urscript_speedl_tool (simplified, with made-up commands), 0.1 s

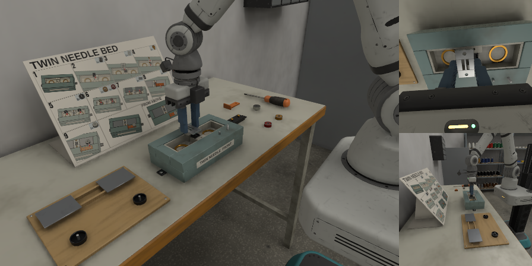R -39 336 640, 0 100 0, 69 1 72, 31. Base. Camera 1229, -2 49 87, 100 4 0

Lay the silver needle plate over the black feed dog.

speedl(in_tool([-0.009, 0.050, 0.051, 0.00, 0.00, 0.00]), a=5)
rq_move(255)
set_base([0.000, 0.000, 0.00])
